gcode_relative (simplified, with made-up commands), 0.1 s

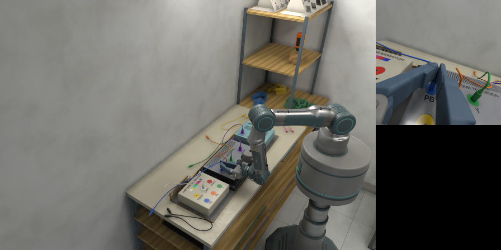R 595 92 113, 95 -29 -11, -29 -96 2, 3. Base. Camera 332 1504 1325, 26 -79 -55, -95 -30 -2

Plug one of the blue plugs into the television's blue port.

G91 G1 X-1.1 Y0.0 Z-4.5 A0.0 B0.0 C0.0 S0.3
